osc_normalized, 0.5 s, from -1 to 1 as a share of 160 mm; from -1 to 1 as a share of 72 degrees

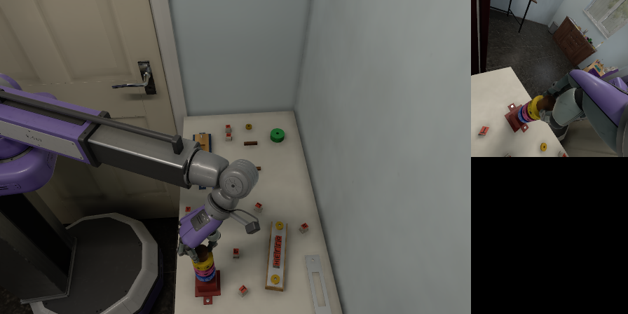R 551 -390 205, 0 0 -100, -95 -32 0, 24, tips 14 27 122, 25 65 123, 6 67 122, -8 28 65, -17 31 57. Base. Camera 590 -755 982, 8 63 -77, 99 -15 -2

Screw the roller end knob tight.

[0.001, 0.001, 0.002, -0.001, -0.001, 0.272, 0.43, -0.025, -0.149, 0.050, 0.018, 0.084, 0.019, -0.003, 0.062, 0.020, 0.001, 0.004, 0.009, 0.000, 0.000, 0.000, 0.000, 0.000, 0.000]
